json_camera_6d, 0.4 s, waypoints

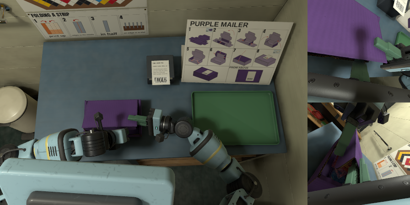R -87 65 1031, -97 -13 19, -4 -70 -72, 6. L -111 116 1033, 39 -8 92, 90 -16 -40, 0. Base. Camera 1945, -1 -30 -95
{"right": {"position": [-0.087, 0.065, 1.031], "rotation": [-0.225, 0.705, -0.672, -0.041, -0.696, -0.717], "gripper": 0.006}, "left": {"position": [-0.111, 0.116, 1.033], "rotation": [-0.178, -0.984, -0.009, 0.905, -0.160, -0.395], "gripper": 0.000}, "base": [0.000, 0.000, 0.000]}

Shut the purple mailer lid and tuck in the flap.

{"right": {"position": [-0.087, 0.077, 1.043], "rotation": [-0.220, 0.787, -0.576, -0.038, -0.597, -0.801], "gripper": 0.000}, "left": {"position": [-0.111, 0.122, 1.042], "rotation": [-0.191, -0.982, -0.011, 0.904, -0.171, -0.392], "gripper": 0.000}, "base": [0.000, 0.000, 0.000]}
